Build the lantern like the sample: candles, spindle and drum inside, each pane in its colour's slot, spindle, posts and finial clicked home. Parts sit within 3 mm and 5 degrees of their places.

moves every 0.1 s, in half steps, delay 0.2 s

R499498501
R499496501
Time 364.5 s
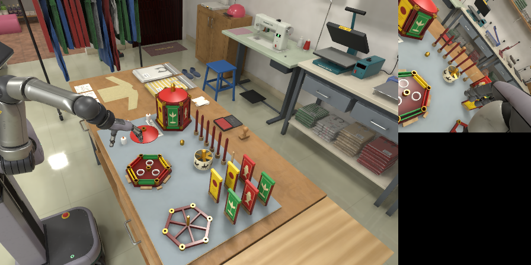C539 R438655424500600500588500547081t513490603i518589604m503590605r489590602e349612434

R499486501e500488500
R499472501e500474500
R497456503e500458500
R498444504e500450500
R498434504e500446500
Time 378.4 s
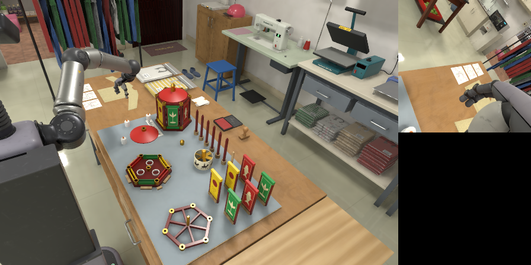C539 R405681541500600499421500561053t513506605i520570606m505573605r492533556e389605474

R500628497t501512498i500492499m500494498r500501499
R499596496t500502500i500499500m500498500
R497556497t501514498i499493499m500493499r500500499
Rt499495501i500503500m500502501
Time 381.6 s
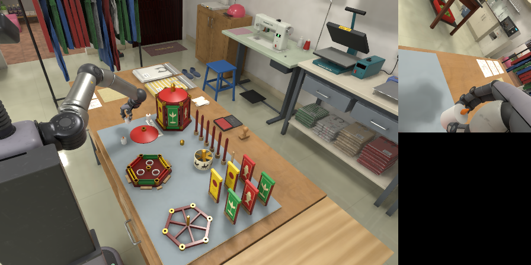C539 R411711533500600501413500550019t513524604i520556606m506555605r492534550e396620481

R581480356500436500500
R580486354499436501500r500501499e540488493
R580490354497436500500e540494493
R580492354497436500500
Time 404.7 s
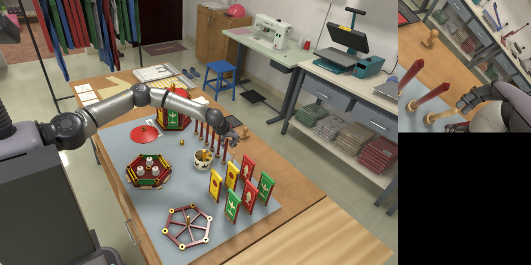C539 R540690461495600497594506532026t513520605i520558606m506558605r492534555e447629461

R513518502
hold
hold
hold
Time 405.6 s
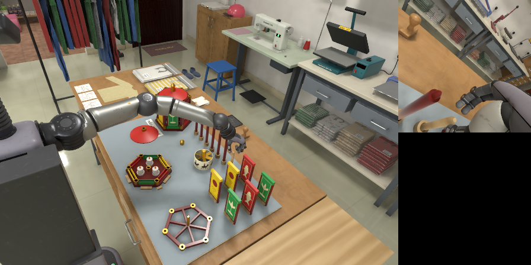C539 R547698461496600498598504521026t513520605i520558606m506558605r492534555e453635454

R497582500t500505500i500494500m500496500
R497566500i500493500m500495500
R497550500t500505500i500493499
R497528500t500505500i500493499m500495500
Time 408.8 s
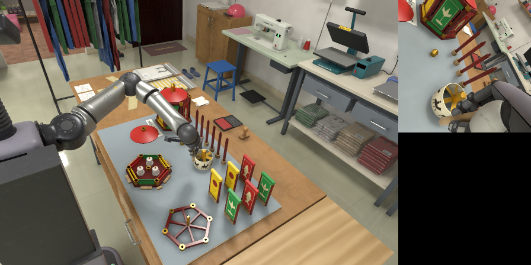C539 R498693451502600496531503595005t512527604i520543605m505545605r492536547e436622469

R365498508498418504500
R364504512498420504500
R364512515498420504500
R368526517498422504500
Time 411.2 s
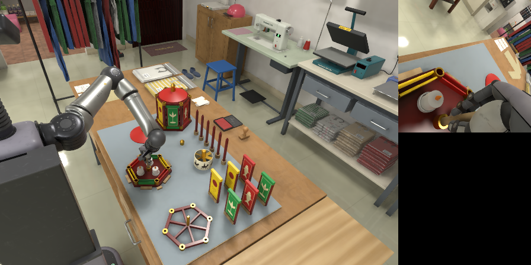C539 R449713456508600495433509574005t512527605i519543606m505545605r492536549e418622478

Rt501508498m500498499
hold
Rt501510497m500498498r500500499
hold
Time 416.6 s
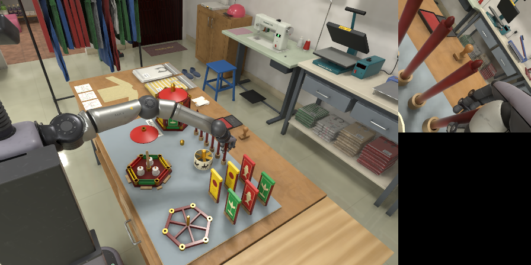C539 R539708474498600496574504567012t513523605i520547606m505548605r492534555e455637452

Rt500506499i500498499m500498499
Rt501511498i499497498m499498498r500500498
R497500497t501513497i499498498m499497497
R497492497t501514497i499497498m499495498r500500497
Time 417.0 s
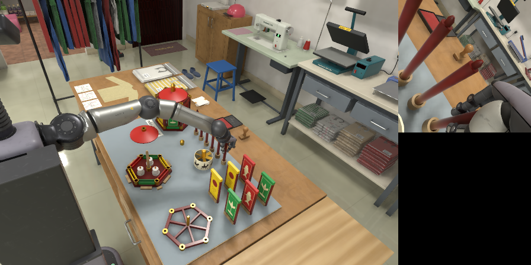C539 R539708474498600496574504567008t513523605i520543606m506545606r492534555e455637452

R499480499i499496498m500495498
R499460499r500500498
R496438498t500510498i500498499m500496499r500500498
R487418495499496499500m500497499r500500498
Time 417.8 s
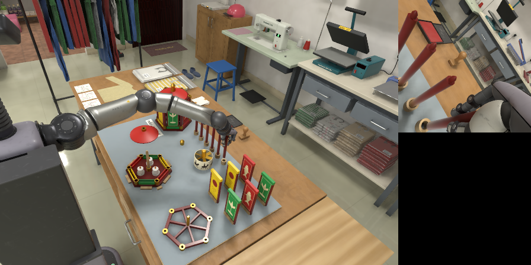C539 R537694473498600496572504570006t512524605i520542605m505545606r492534550e452632456

R378442455501424499500t501513496m499495497
R374464453500422500500i499497499m499494497
R374478453501420501500r500501499
R373488455500420503500
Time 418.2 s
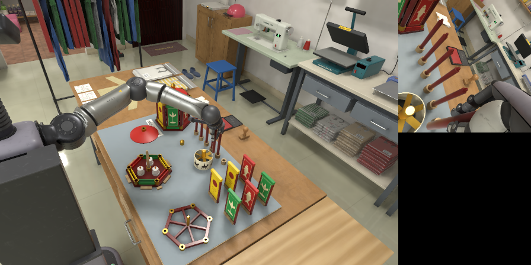C539 R521683467500600496542504590006t512525605i520542605m505545606r492535548e444624463

R371492453500418503500e471478516
R371494453499418501500e471480516
R370496452499420501500e470480515
R371498453500420503500e467464509
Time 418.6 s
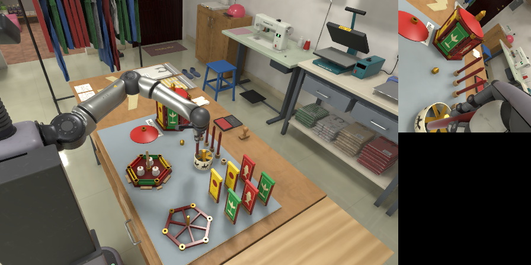C539 R501680459502600496500504600006t512525605i520541605m505545606r492536547e439620466

R371498453500420503500e466450502
R371498453500418503500e463436496
R372498450499418501500e458438496
R372500450499418501500e450452503
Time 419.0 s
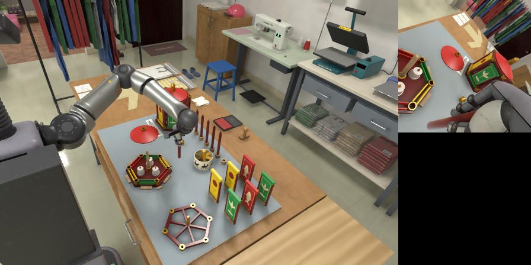C539 R482680452504600497458504591006t512525605i520541605m505545606r492536547e433614468

R373502452499418501500e443466509
R373508452499418501500e437476515
R373514452497418503500e433480516
R376530452497420503500
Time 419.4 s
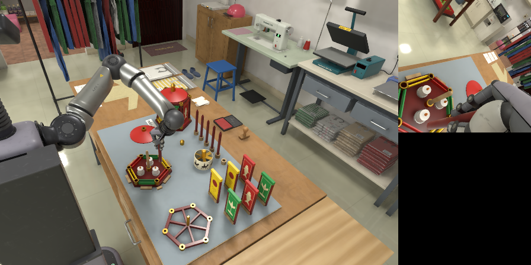C539 R462680445505600499423504564006t512525605i520541605m505545606r492536547e425605469

R384544455497426503500
R412554464499442501500
R441556475499462501500
R469540488
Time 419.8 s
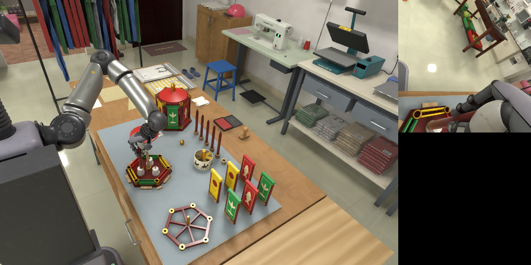C539 R443685438505600501404504526006t512525605i520541605m505545606r492536547e415603471

R486522494
Rt500510497i499499499m500496498
hold
hold
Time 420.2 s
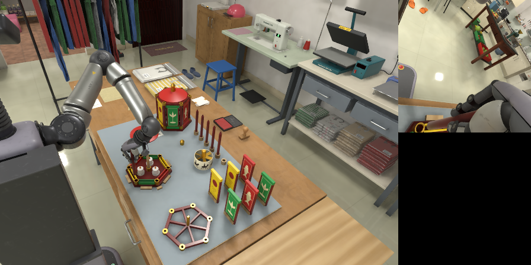C539 R438691435504600501401504515006t512525605i520541605m505545606r492536547e413604472

Ri500499499
R499508499
R499524499499500499500
R499536499497500497500
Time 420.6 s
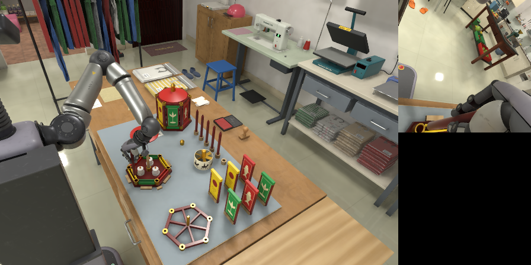C539 R437692435504600501401504515006t512525605i520542605m505545606r492536547e413604472

R499540499
R499536499
R499530499
R499528499501500499500
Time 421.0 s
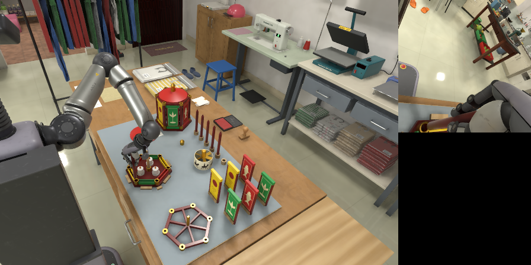C539 R438697435505600500401505514006t512525605i520541605m505545606r492536547e416605472

R499528499
R497532500
R497534500
R497536500
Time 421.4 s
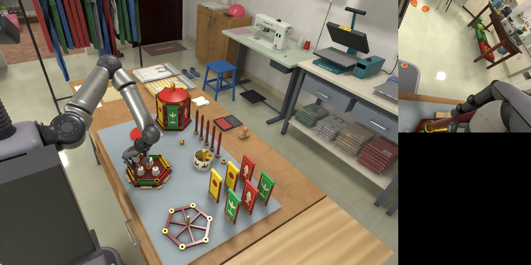C539 R438702435506600500401506515006t512524605i520541605m505544605r492536547e419607472

R497534500
R497532500t501512497
R500530500i499498499m500496498
R501526501t502514497i499498499
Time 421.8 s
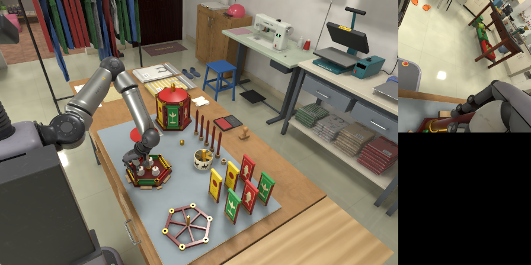C539 R437706435506600500401506515006t512523605i519540605m505543605r492536547e422609472

hold
hold
R503518503t501508499i500499500m500498500
R503510503t499500500i500501500m499500500
R503506503t500499500i500502501m500502500
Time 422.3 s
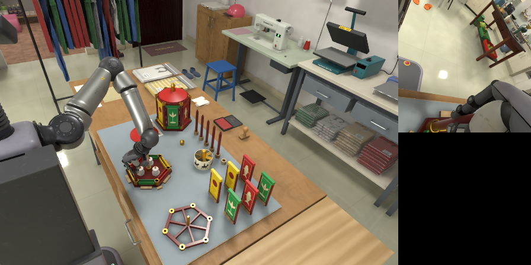C539 R437706435508600499401508514006t512522605i519539604m505543604r492536547e421610472

R503498500t500497500i500503501m500503500
R503480500t500497500i500504501m500504500
R503458500t500494499i500511500m500511500r500499502e483480497
R500424500t500493499i500520499m500512500r500499504e460466499
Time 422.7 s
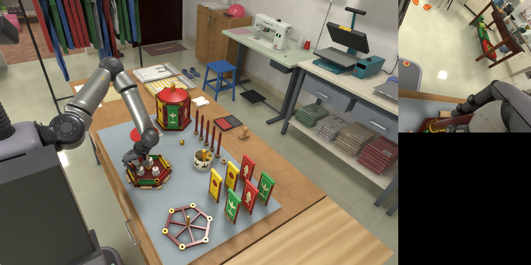C539 R437706435507600500401507514012t512519605i519541605m505545605r492536547e421610472

R497398500t500496499i501522498r500499504e441458498
R496396498t500501500i501514498m501506501r500499505e438462498
R496408498t500506500i501503500r500499504
R497426500i500496501r500499504
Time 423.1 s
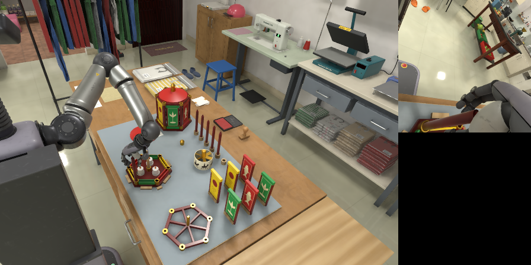C539 R438694435506600500401506514033t512513604i519561605m505557605r492535551e416605472

R501438501
R510436510499508501500
R520432525500520500500t500501500i500499500
R544434550500540500500
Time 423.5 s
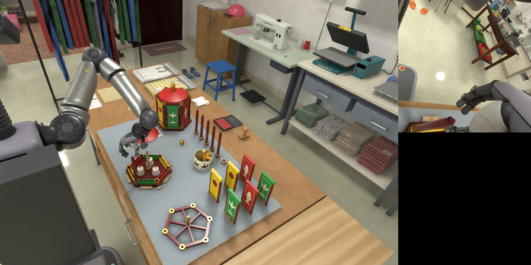C539 R438682435506600500401506515027t512519605i520559605m505559605r492533555e408601472

R561444571500558500500e516484488
R578460589501570501500e530480483
R584474596501576501500e536486486
R587484599503578500500
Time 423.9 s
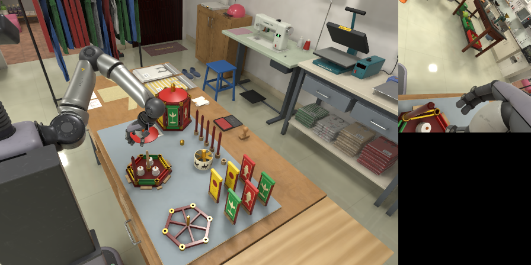C539 R445672443506600498407506536027t512520605i520559605m505559605r492533556e406600471

R587492599503578500500
R586498601503580500500
R587502599501580499500
R588504601501580499500
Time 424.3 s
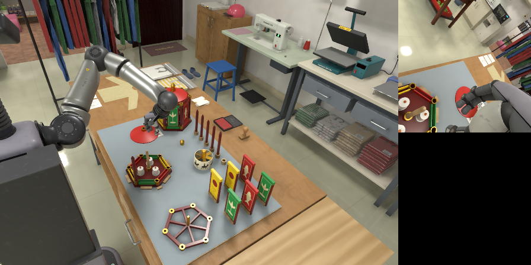C539 R459670459504600497430505571027t512520605i520559605m505559605r492533556e411598470

R588504601503580497500
R588504601503580497500
R587504602503580497500
R588504601503580497500
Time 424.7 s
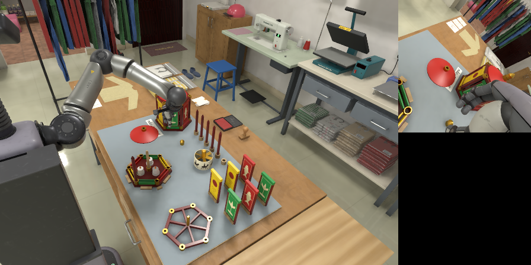C539 R473670475502600495467505594027t512520605i520559605m505559605r492533556e414602471

R588504601503580497500
R587506599503580497500
R587510599503580497500
R587518599503580497500
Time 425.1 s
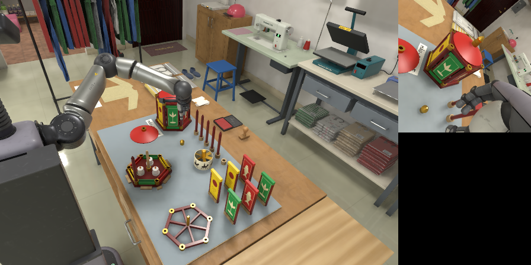C539 R488671491501600495510505599027t512520605i520559605m505559605r492533556e416606473

R587526599503580497500
R586542595502578496500
R579556588502572496500
R559564566502552496500
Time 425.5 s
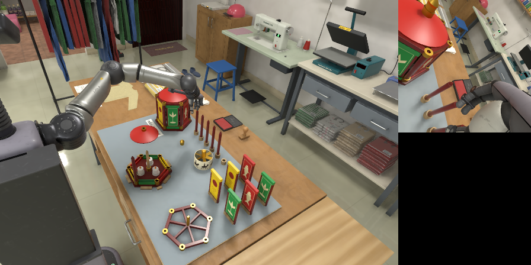C539 R502674507498600495551505586027t512520605i520559605m505559605r492533556e420615475

R537562539503534497500
R518542516
R506522503
hold
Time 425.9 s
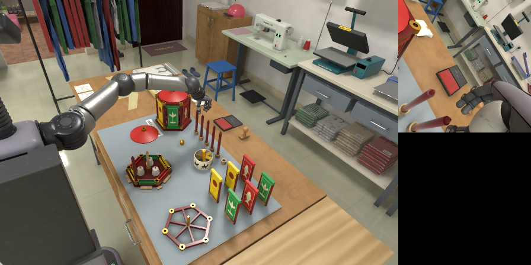C539 R511684518498600496573504568027t512520605i520559605m505559605r492533556e427627475

hold
hold
R499518499
R500538497
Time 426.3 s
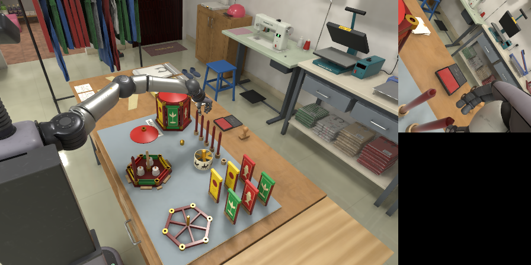C539 R511685518498600496574504567027t512520605i520559605m505559605r492533556e428629475

R500564497
R500580497
R499586499
R499582499t500504500i500496500m500495500
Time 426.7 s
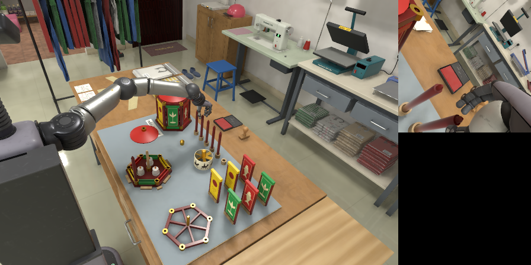C539 R512692518499600496574504567027t512520605i520559605m505559605r492533556e428631475

R497568500500500500500t500505500i500495500
R499552499t500505500m500494500
R497530497t500505500i500495500m500494500
Rt500505500i500495500m500494500
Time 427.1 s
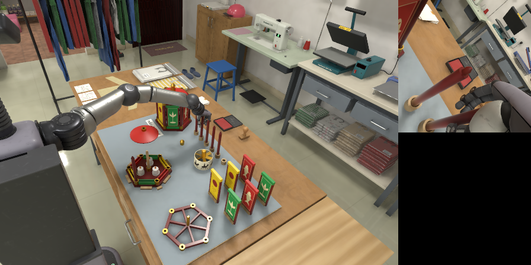C539 R512705518498600496574504567019t513523605i520555605m505555606r492533556e431638474

Rt500500499i500495500m500494500
Rt500499500i500495500m500494500
Ri500495500m500494500
Ri500495500m500495499
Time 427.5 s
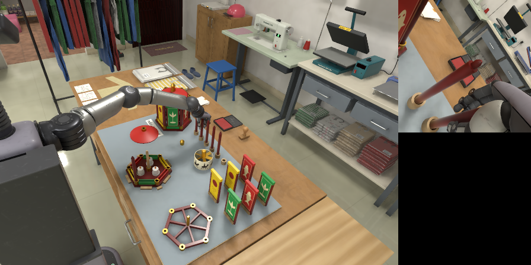C539 R512707517499600496574504567012t512525605i520550605m506548606r492533556e432640473

Ri500494500m500499499
Rt501506499i500499500m500498499
Rt501511497i499498498m499496498r500501498
R497500500t501514496i499497497m499494497r500500497
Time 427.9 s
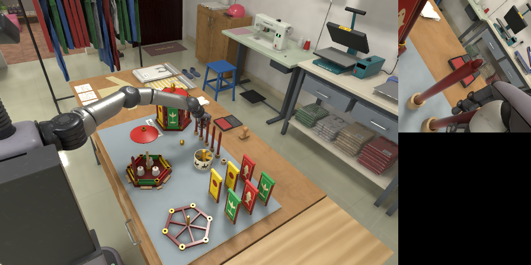C539 R512708518499600496574504567010t512523605i520545606m506545606r492533556e432640473

R497492500i499497497
R497480500t501513497i499495498m500493498r500500498
R499460499i499496499r500500498
R496438498500498500500t500510498i499497500m500495499r500500498
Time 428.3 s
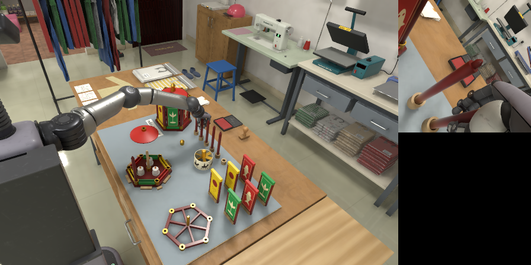C539 R512708518498600496574504567007t513525605i520544605m505544605r492534553e432640473

R483420491500492500500m499495497r500500498e478446509
R462412480500482500500t500511497i499497499r500500498
R428414458500464500500t500512496i499496498m499494496r500500498
R396422438500446500500t500511497i500497498m499494497r500501498
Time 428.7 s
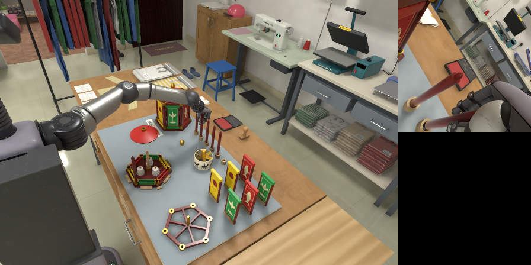C539 R511698517498600496573504568007t513524605i519544606m506544606r492534551e430635475

R370436425500432500500t500512496i500496498
R356452416500424500500t500513496r500501499
R350466413500420500500i499496499r500501499
R349474411500418500500m500494497
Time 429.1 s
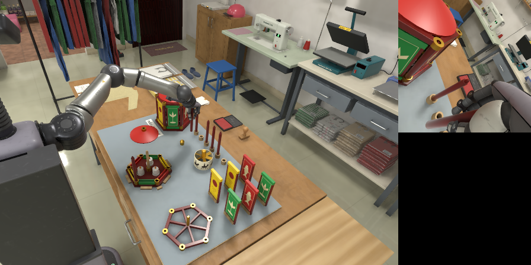C539 R495687508500600495550504586007t513525605i520544605m505544606r492535549e418619477

R347482413499418501500t500512497
R347488413499418501500
R347494413499420501500i498495498r499501499
R347504413500420503500
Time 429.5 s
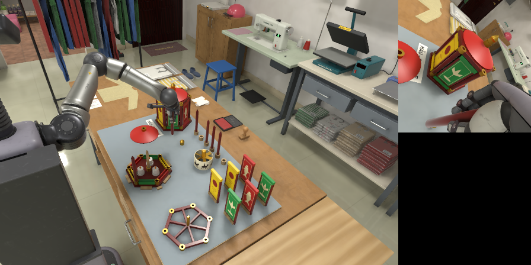C539 R471683494502600496509504600006t513526605i520545605m505543606r492535548e406607475

R353520416500422503500
R365536423497428503500
R397548440497444503500
R433552461499464501500
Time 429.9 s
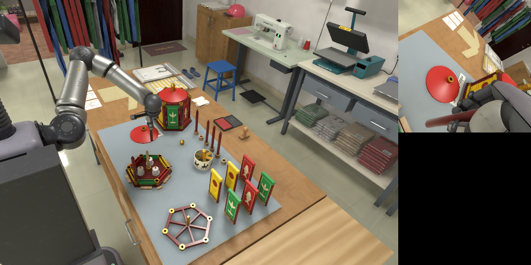C539 R448684481504600498466504594006t513526605i520545605m505543606r491536547e396601473

R464540479499482501500
Rt499510497m500495498
Rt499509497i499496498
R497502497r500499501
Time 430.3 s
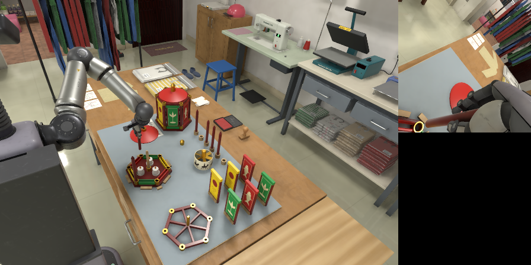C539 R437691475504600498448504585006t513526605i520545605m505543606r491536547e394602473

Rm500496498
hold
R500508500
R501522499502498496500
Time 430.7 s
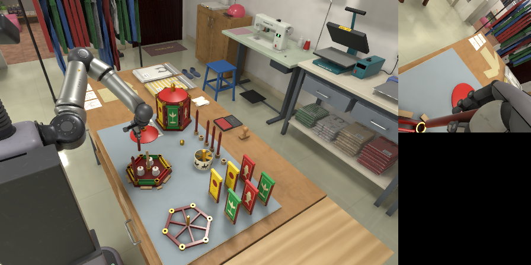C539 R437692475504600497448504585007t513525605i520545605m505543606r491536548e394602473

R501534499500498494500
R501538499
R499534499500500497500
R499530499
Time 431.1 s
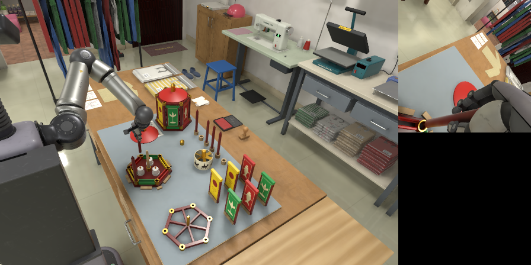C539 R437695475505600497447505585007t512525605i520545605m506543606r491535548e395604474

R499528499
R499530499
R499532499
R499534499t499509498i500497500
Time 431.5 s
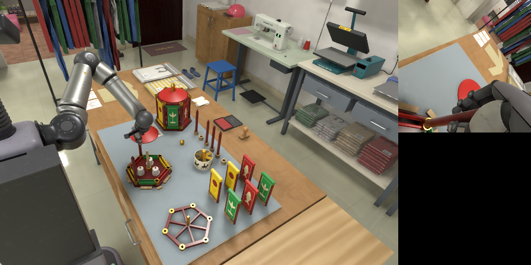C539 R437701475506600498447505585007t512525605i520545605m506543606r491535548e398606476

R499536499
R497536500
R497534497t500511497i499496498
Rt502512497i498496498m499495498
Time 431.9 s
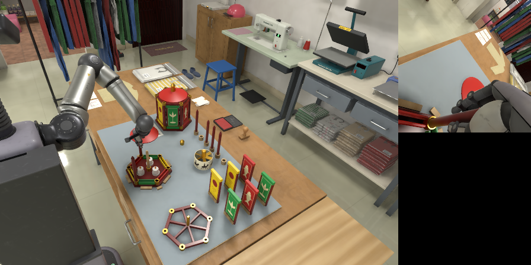C539 R437705475506600498447505585007t511525605i520545606m506543605r491535548e400609477

Rt503513497i498496498r500501499
hold
Rm500496498
hold
